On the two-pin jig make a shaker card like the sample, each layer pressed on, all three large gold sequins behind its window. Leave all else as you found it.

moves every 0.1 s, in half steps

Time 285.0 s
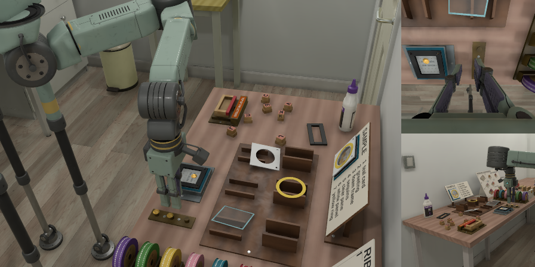C538 R480664405500600501468501405026e484593495

R487508471
R492506483
R496504490
hold
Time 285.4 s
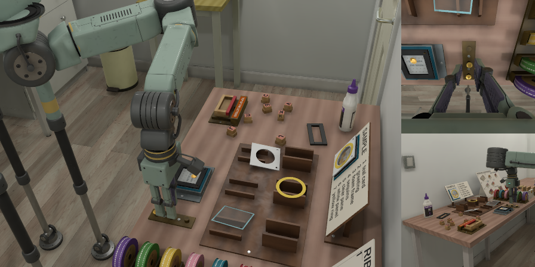C538 R478665401500600501468500405026e486593490

R500502500
hold
hold
hold
R500508500
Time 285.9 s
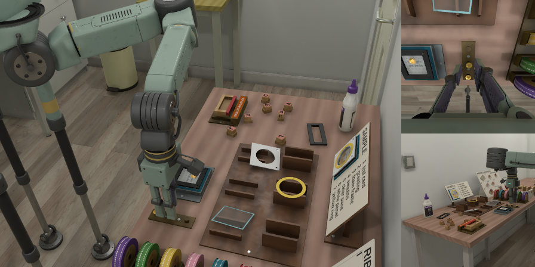C538 R478666401500600500468500405026e486594490

R500516500
R500520500
R500516500
R500512500
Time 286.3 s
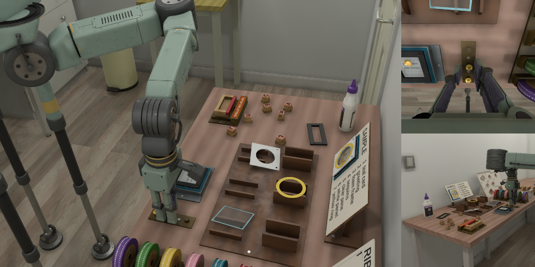C538 R478669401499600500468500405026e486595490

R500508500
hold
hold
R500500500499500499487
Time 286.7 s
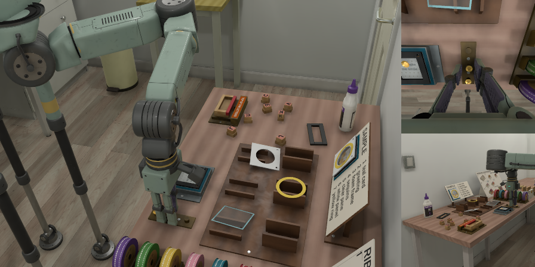C538 R478670401499600500468500405026e486596490

hold
hold
hold
hold
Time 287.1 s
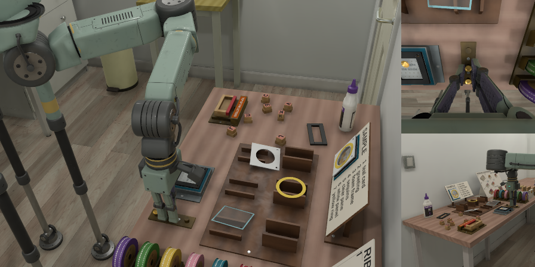C538 R478670401500600500468500405013e486596490

hold
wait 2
R500492500
R500482503
R505472514
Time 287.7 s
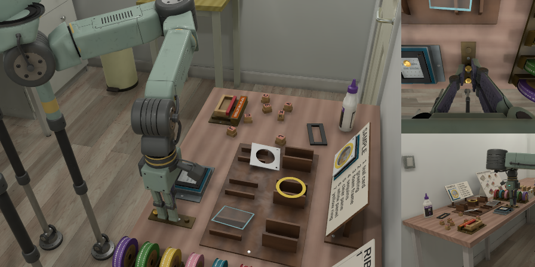C538 R478669401500600500468500405013e486595491

R510470532
R518476554
R524482573
R527492582
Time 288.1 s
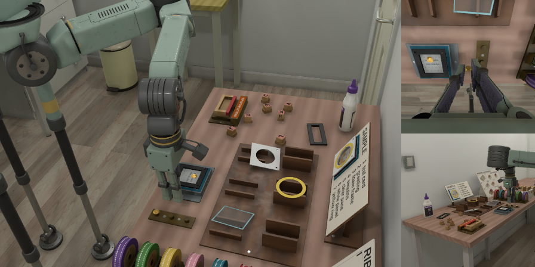C538 R481663411500600499468500405013e481592502

R528500583
R522508567
R515514546
R508516526e489516518
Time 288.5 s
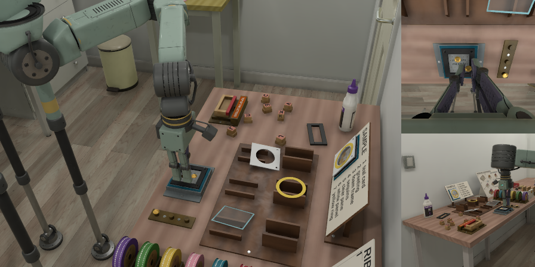C538 R486664426500600499468499405013e474592515

R502516511e497512506
R501510501e501506499
R500506500500500500510
hold
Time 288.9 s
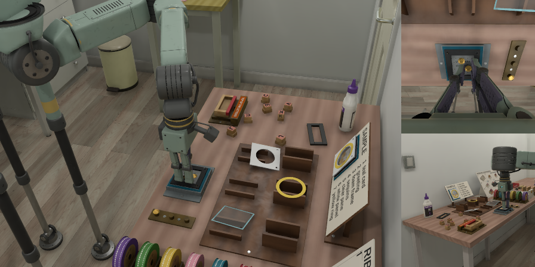C538 R486667427500600500468500405014e474594516

hold
hold
hold
hold
R500492500
